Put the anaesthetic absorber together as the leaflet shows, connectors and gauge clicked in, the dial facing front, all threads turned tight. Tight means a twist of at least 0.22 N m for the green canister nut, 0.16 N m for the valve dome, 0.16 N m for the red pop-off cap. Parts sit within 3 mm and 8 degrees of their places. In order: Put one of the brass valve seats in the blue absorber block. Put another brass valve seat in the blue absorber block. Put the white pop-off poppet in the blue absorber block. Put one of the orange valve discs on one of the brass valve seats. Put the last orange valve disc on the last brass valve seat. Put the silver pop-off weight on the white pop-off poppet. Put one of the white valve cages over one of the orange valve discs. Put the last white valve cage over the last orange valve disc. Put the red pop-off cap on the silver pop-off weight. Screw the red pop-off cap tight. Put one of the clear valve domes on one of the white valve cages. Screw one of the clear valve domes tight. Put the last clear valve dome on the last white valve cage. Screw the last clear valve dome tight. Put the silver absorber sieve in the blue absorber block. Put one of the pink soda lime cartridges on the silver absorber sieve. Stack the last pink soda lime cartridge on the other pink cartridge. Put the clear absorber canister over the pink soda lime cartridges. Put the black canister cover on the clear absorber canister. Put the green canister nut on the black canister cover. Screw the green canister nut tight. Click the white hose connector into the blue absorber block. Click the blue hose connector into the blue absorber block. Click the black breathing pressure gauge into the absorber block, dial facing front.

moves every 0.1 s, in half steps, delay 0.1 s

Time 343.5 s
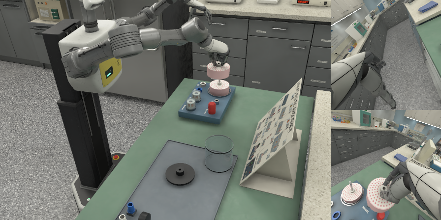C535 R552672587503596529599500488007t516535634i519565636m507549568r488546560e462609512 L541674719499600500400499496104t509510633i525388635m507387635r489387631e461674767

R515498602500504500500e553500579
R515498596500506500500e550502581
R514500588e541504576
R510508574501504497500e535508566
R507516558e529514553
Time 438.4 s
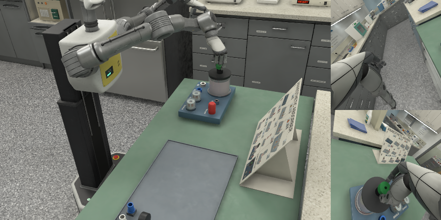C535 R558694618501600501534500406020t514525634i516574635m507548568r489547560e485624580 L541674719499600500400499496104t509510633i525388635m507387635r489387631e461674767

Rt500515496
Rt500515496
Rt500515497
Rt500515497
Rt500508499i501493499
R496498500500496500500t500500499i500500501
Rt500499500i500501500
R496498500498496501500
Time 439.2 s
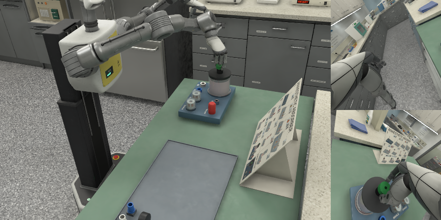C535 R558694618501600501536500407022t514524634i516576636m507548568r489547560e486624580 L541674719499600500400499496104t509510633i525388635m507387635r489387631e461674767

R496498500500474500500t500499500i500500499
R497498499500434500500t500499500i500501500
R497496497502406499500t499496500i500503500e497470408
R495496498502398499500
R495498498503396501500t500498500
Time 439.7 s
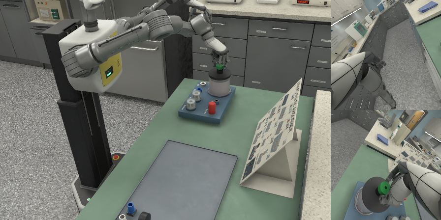C535 R558694618500600499584500445027t514521634i516579636m507548568r489547560e485618562 L541674719500600500400499496104t509510633i525388635m507387635r489387631e461674767

R497500497503396501500i500501500m500499505r500498504e494508398
R497498499504398498500m500499506r500499505
R497496499504398498500m500499506r500499505
R498498496503402501500m500500506r500499505e493524438
R498498496503410501500m499500505r500498505
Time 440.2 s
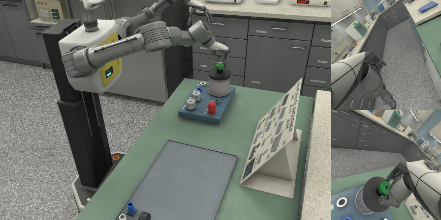C535 R557695618499600498593501538027t514520634i516581636m507547575r489545566e482621539 L541674719499600500400499496104t509510633i525388635m507387635r489387631e461674767

R499496498504416500500r500498504
R499496498504418498500m500500502r500499503e517574478
R499496498502418499500e525614487
R498498496501414502500m500500502
R498500496501406502500r500500501
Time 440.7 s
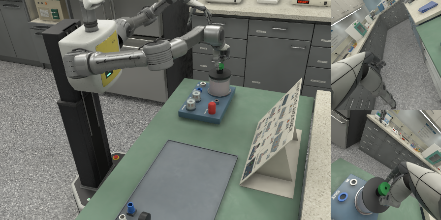C535 R558694618500600499537501593027t514520634i516581636m507547579r489543571e486641535 L541674719499600500400499496104t509510633i525388635m507387635r489387631e461674767

R496500500501404502500
R496500502501406502500e525524624
R496498502501420502500
R492498501501454502500
R491500499499484503500
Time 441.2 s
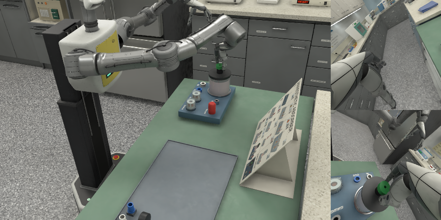C535 R558694618501600501465500594027t514520634i516581636m507547580r489543571e491648558 L541674719499600499400499496104t509510633i525388635m507387635r489387631e461674767

hold
hold
Rt500502500i500497500
R494498501t501505500i500494500
hold
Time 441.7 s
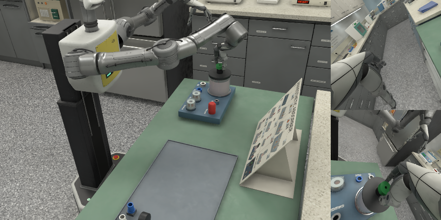C535 R558694618500600500464500593025t514522634i516578636m507547580r489543571e491647560 L541674719499600500400499496104t509510633i525388635m507387635r489387631e461674767

Rt501504500i500494500
Rt500499500i500498500
Rt500504499i501493498m500500499r500500499
Rt500510498i501488497m500500497r500500497
Rt501514497i502484496m500500496
Rt501513497r500500497
Rt501513497m500500497r500500497
Rt501513497m500500497r500500497e504516514
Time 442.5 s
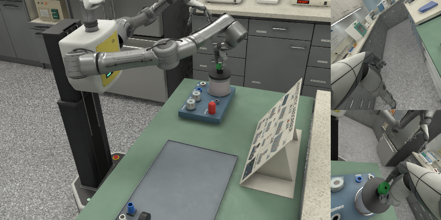C535 R558694618500600500464500593019t515526634i516575635m507547576r489544568e491647560 L541674719499600500400499496104t509510633i525388635m507387635r489387631e461674767

R495498498500506500500t501513497m500500497r500500497
R497496497500536500500t501513497m500500497r500501497e496526445
R496496495499570498500t501513497m500500497r500501497
R495496493500588500500t501513497m500500497r500501497
R496496495502598499500t501513497m500500497
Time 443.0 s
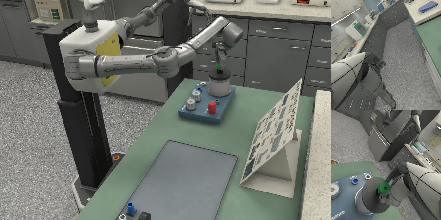C535 R558694618500600498499502600019t515526633i517575635m507547572r489544563e489652542 L541674719499600499400499496104t509510633i525388635m507387635r489387631e462674767

R495498498502602499500t501512498m500501497r500501498
R494498496502600499500t500512498
R495498498502600499500t501512497r500502499
R493498499501602497500t501511497m500501499
R493498499499604498500t500512497
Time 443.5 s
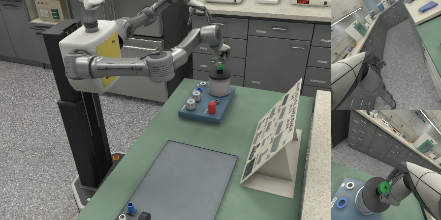C535 R558695618498600500581501559019t515527634i517576636m507548568r489546560e485644531 L541674719499600500400499496104t509510633i525388635m507387635r489387631e462674767

R496498500499604498500t500511498e515478555
R496498500499604498500t500511498
R496498500498604501500t500511498
R496500500496604502500t500511497e517482606
R495500498496604502500t500512497e512478615
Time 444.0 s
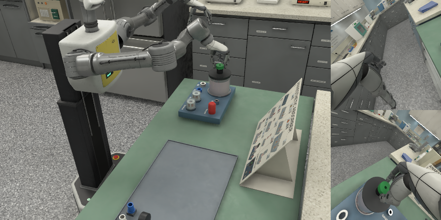C535 R558695618499600502594501465020t515526634i517575635m507549567r489547560e489640550 L541674719499600500400499496104t509510633i525388635m507387635r489387631e462674767

R495500498496604502500t500512497e505476624
R495500498496604502500t500512497e494462638
R493500499496582500500t500513497e489472616
R494498501497540499500t500513498
Rt500513498
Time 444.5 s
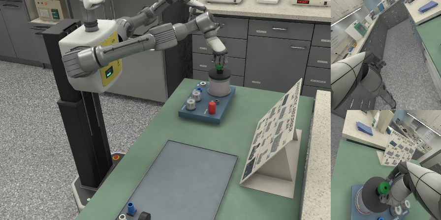C535 R558694618501600501536501407020t515526634i517575635m507549567r489547560e489633575 L541674719499600500400499496104t509510633i525388635m507387635r489387631e462674767

Rt500512497
Rt501513497
Rt500507499i500493499
R495498498498498501500t500500501i500500501
R495498498498496501500t500499500i500501500
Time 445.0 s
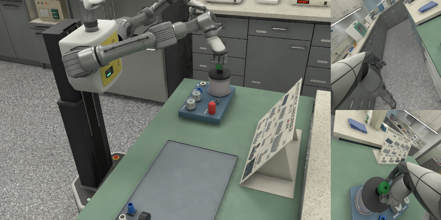C535 R558694618500600500535500406021t514526634i517575636m507549567r489547560e489633575 L541674719499600500400499496104t509510633i525388635m507387635r489387631e461674767

R495498498500496500500t500499500
R495498498500474500500t500499499i500500499
R497498497500434500500t500499500i500500499e498478435
R497498497502406499500t499496500i500503500
R497496497502398499500
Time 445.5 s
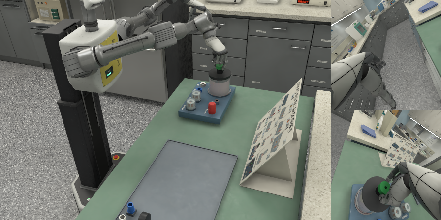C535 R558694618500600499565500424024t514523634i516578635m507549567r489547560e488629562 L541674719499600499400499496104t509510633i525388635m507387635r489387631e461674767

R497498499503396501500t500498500i501502500
R497498499503396501500i500501500m500499505r500498504e487506403
R497498499502398499500m500498508r500497507
R497496497504398498500m500498508r500497507
R497496497504398500500m500500506r500499506
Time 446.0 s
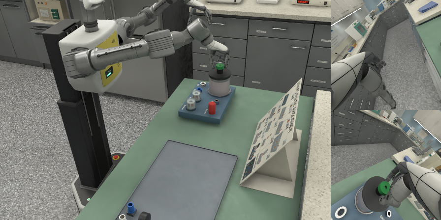C535 R557695618499600498599501511027t514521634i517581635m507547573r489544565e485631537 L541674719499600499400499496104t509510633i525388635m507387635r489387631e461674767

R498496496504402500500m500500505r500500504
R499496498504408500500
R499496498502410499500
R500496500502410499500r500500501
R499498498503404501500
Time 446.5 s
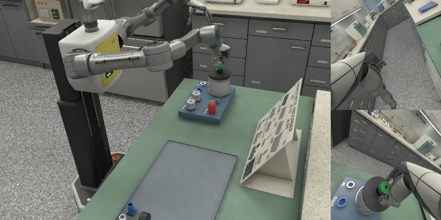C535 R558694618500600498553501585027t514521634i517581636m507547579r489544570e485641533 L541674719500600500400500496104t509510633i525388635m507387635r489387631e461674767

R497498499501402502500
R498498501501404502500
R496498502501410502500m500500501
R492500501501436502500
R490500502499472503500
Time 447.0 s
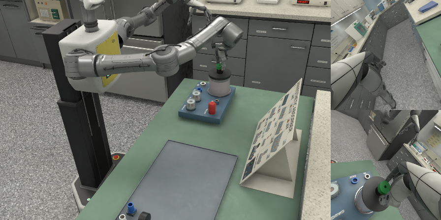C535 R558694618501600500470500596027t514521634i517581636m507547580r489544571e491649557 L541674719499600500400499496104t509510633i525388635m507387635r489387631e461674767

hold
hold
hold
Rt501504500i500496500
Rt501505500i500495500
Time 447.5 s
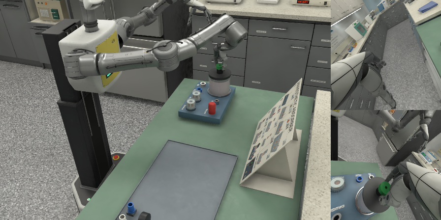C535 R558695618500600500464500593027t514521634i517581636m507547580r489544571e491649560 L541674719499600500400499496104t509510633i525388635m507387635r489387631e461674767

Ri500495500
Rt501504500i500495500
Rt500499500i500499500
Rt501511498i501487497m500500498r500500499
Rt502523494i503476493m500500496r500500497
Rt503531490i504469489
R497496497500524500500t503530490m500500496r500500497e497492467
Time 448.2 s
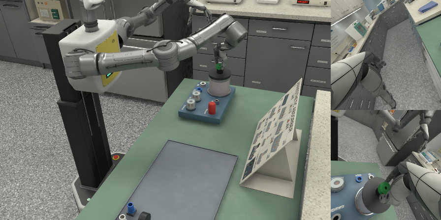C535 R558695618500600499464500593019t515526634i517575635m507547578r489544569e491649560 L541674719499600500400499496104t509510633i525388635m507387635r489387631e461674767

R497494497500560500500t503532489i505469488m500500497r500500497
R496494495502586499500t503532489m500500497r500500497e481480384
R496496495502596499500t503532489m500500497r500500497
R494496496502594499500t503531489m500500497r500501497
R495496498501590497500t503531489m500500497r500501497e474426459
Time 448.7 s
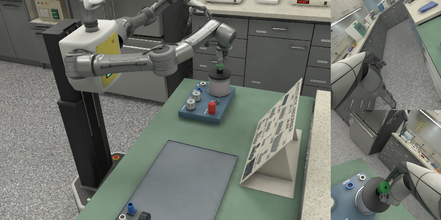C535 R558695618499600499529502596018t515527634i518575635m507547573r489544565e486640535 L541674719499600500400499496104t509510633i525388635m507387635r489387631e461674767

R495496498501588497500t503531489m500500497r500501497
R493496499502586499500t503531489m500501497
R493496499502586499500t503530489r500501498
R493498499502588499500t503530490
R494498501499594498500t503530490m500501499r500501499e507474556
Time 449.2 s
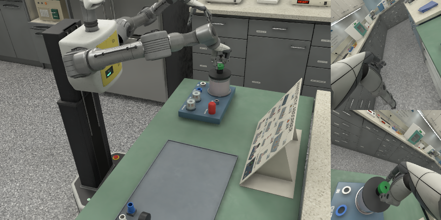C535 R558695618499600500590501544018t515528634i518575635m507548568r489546561e483624537 L541674719499600500400499496104t509510633i525388635m507387635r489387631e461674767

R496498500497598499500t502530490
R496498500498598501500t503530490i503468488
R496498500498596501500t503530490e511490597
R495498498497590499500t503530489
R493498499497558499500t503531489
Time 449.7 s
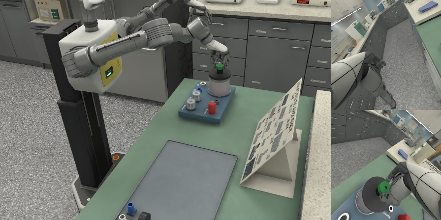C535 R558695618500600501591501458019t515527634i517575635m507549568r489546560e485620557 L541674719499600500400499496104t509510633i525388635m507387635r489387631e461674767

R497496499500472500500t503531489
Rt503531489
R496498495t503531490
Rt503530490
Rt503530490
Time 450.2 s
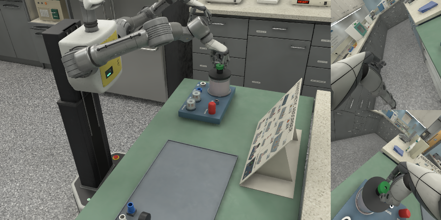C535 R558695618500600501592501462019t515527634i516575635m507549568r489546560e485621554 L541674719499600500400499496104t509510633i525388635m507387635r489387631e461674767

R497496497500514500500t503530490e501496522
R497496497500544500500t503530490
R497496499498552501500t503531489
R496496500497530499500t502531489
R496496500497510499500t502532489
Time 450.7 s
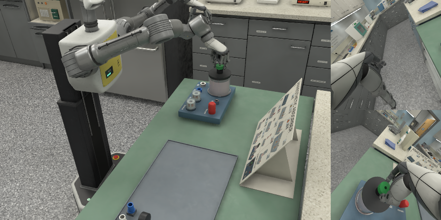C535 R558694618500600501579501438019t515526634i517574635m507549568r489546560e486621562 L541674719499600500400499496104t509510633i525388635m507387635r489387631e462674767

Rt503532489
Rt503532489
R497496499500518500500t503532489
R497496499500550500500t503532489
R496496500500560500500t503532489e501516569
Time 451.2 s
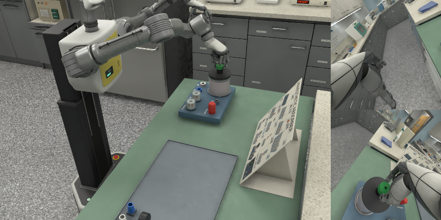C535 R558694618500600500572500431020t514526634i518574635m507549568r489546560e486622567 L541674719499600500400499496104t509510633i525388635m507387635r489387631e461674767

R496496500500536500500t503532489i503470489
Rt503532489
Rt503533489
R496496500t503533489
Rt502519495i501483495
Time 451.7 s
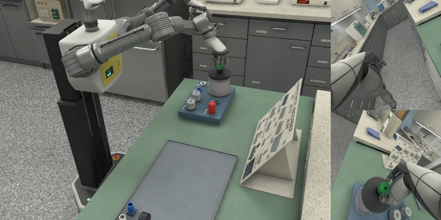C535 R558694618500600501557501418020t514525634i518574635m507549568r489546560e486622572 L541674719499600500400499496104t509510633i525388635m507387635r489387631e461674767

Rt500502500i500498500
Rt500499500i500501500
hold
Rt500500499
Rt500499500i500500499
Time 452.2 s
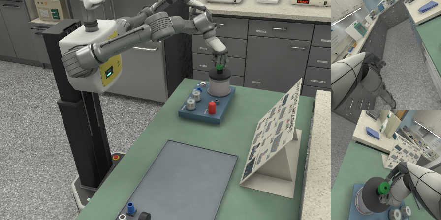C535 R558694618500600500556500417023t514523634i519577636m507549568r489546560e486623572 L541674719499600500400499496104t509510633i525388635m507387635r489387631e461674767

Rt499496500i500503500
Rt499494500i499506500m500499505r500498505
Rt499496500i497506500m500499506r500497507
Rt500499500i498503500m500500506r500498508
Ri499499500m500500507r500499506
R497498497500498500500m500500506r500500504
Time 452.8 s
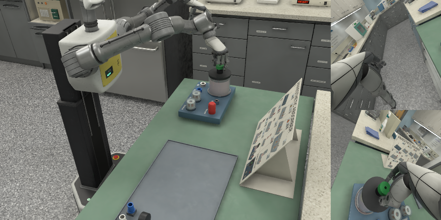C535 R558694618500600500555500417031t513519634i516583635m507548574r489543568e486623573 L541674719499600500400499496104t509510633i525388635m507387635r489387631e461674767

Rm500499505
R497498499500502500500
R497498499
hold
hold
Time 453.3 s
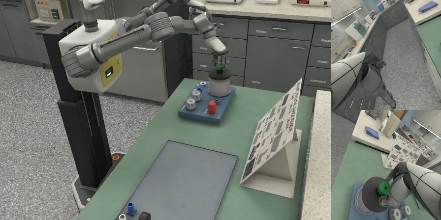C535 R558694618499600500555501416029t513519634i517581636m507547580r489543571e486623573 L541674719499600500400499496104t509510633i525388635m507387635r489387631e461674767

hold
hold
hold
R499498498
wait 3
R495478498t500501500i500499500
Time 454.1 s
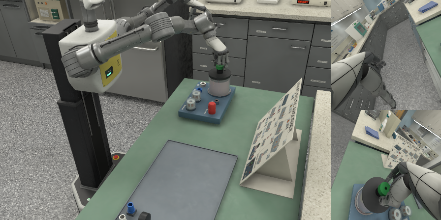C535 R558694618499600500555501416029t513519634i517581636m507547580r489543571e486623573 L541674719499600500400499496104t509510633i525388635m507387635r489387631e461674767

R495458493t500506499i500494499m500500499r500500499
R489444474t500501500i499499500m500500501r500500501
R483444455500498500500i500501500
R485462454500482500500m500500501r500500501
R490484465500466500500i500501500
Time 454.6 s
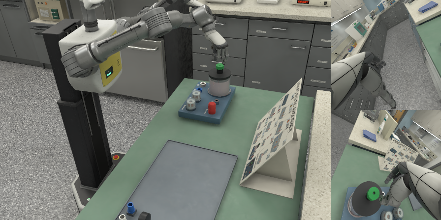C535 R556682611500600500560500420027t514521634i516580635m507547581r489543572e483615563 L541674719499600499400499496104t509510633i525388635m507387635r489387631e461674767

R491496473500458500500e490486441
R491498480500456500500
R492498482502456499500
R492498482502454499500
R491498480500454500500
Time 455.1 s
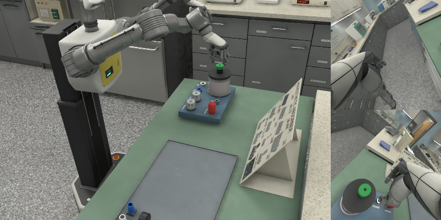C535 R554682605500600500587500451027t514521634i516581635m507547581r489543572e480612545 L541674719499600499400499496104t509510633i525388635m507387635r489387631e461674767

R491498480502454499500
R491498480503456501500e486508443
R491498480503456501500e486508447
R491498480502454499500e486514447
R493500479502454499500e484516448
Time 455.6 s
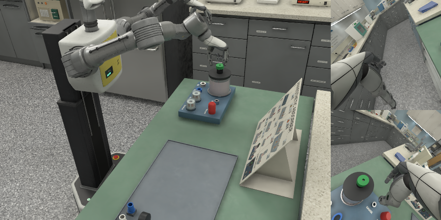C535 R553682600500600500600500493027t514521634i516581635m507547581r489543572e475614529 L541674719499600499400499496104t509510633i525388635m507387635r489387631e461674767

R493498479502456499500e487518454
R493498479500456500500e486518458
R492498482501454502500e485516461
R492498482503454501500e488516466
R494498481502456499500
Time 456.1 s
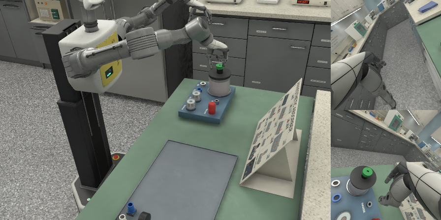C535 R551682595500600500593500536027t514521634i516581635m507547581r489543572e471618517 L541674719499600500400499496104t509510633i525388635m507387635r489387631e461674767

R493498479502456499500
R491498480502454499500
R491498480500454500500
R492498482500456500500
R492498482500454500500
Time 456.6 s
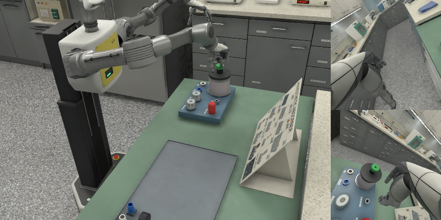C535 R550682590500600500570500572027t514521634i516581635m507547581r489543572e469624511 L541674719500600500400499496104t509510633i525388635m507387635r489387631e461674767

R493498479500454500500
R493498479501454502500
R492498482501454502500
R492500482498454501500e519530514
R492498482498454501500
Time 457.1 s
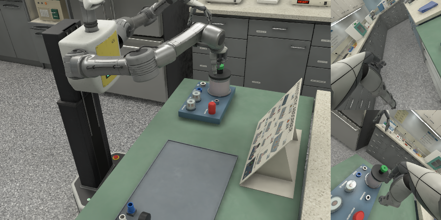C535 R549682585500600500533499595027t514521634i516581635m507547581r489543572e472634509 L541674719499600500400499496104t509510633i525388635m507387635r489387631e461674767

R492496482500454500500
R491500480500456500500
R491500480498456501500
R492500482498454501500
R492500482498454501500e526508541
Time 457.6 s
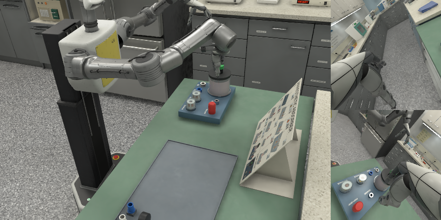C535 R547682580501600501490499599027t514521634i516581635m507547581r489543572e477640515 L541674719500600500400499496104t509510633i525388635m507387635r489387631e461674767

R492502482498454501500
R491506480496456502500
R489528470496466502500
R488552462498480501500
R490574472498492501500e501540493
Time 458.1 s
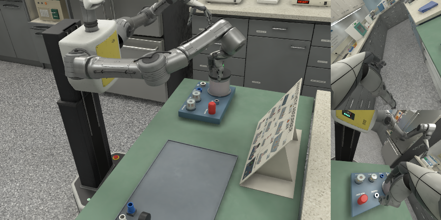C535 R545688574500600501457499590027t514521634i516581635m507547581r489543572e480645519 L541674719499600499400499496104t509510633i525388635m507387635r489387631e461674767

R493584488e506542499
R495578498e505540502
R496564502
R497548499
R497536497
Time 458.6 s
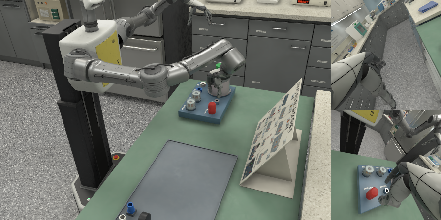C535 R545708572499600500456499590027t514521634i516581635m507547581r489543572e480655518 L541674719499600500400499496104t509510633i525388635m507387635r489387631e461674767

R497518497
hold
hold
hold
R490514496t500501500
R483532492499498498500t501507499i501493499m500500499r500500499
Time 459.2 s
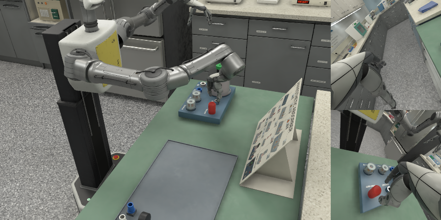C535 R545711572500600500456500590027t514521634i516581635m507547581r489543572e479658517 L541674719499600500400499496104t509510633i525388635m507387635r489387631e461674767

R486536493t500502500i500499500r500500499
R491530495t500504500i500496500
R493526499t500499501i500501501r500500501
R496520500t500499500m500500501r500500501e502508506
Ri500501500
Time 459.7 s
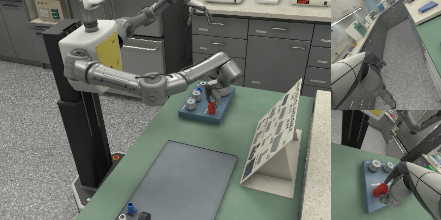C535 R542720571500600500456500590022t514524634i517577636m507547580r489543571e478662515 L541674719499600500400499496104t509510633i525388635m507387635r489387631e461674767

hold
R497498499
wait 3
Rt501503500i500497500
Rt501505500i500495500
hold
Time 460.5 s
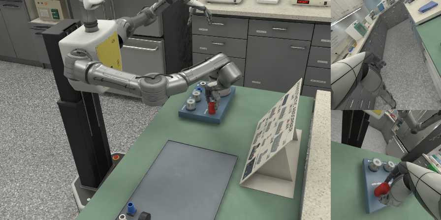C535 R543721571500600500456500590021t514524634i517577635m507547581r489543572e478662515 L541674719499600500400499496104t509510633i525388635m507387635r489387631e461674767

Rt501504500i500495500
Rt500504499i500495499m500500499
Rt501514497i502485496m500500497r500500497
Rt502525492i503475491m500500496
Rt502527491i504473490r500500497
R497498497502524499500t502528491i504473490m500500497r500500497
R497498497502566499500t502527491m500500497r500500497
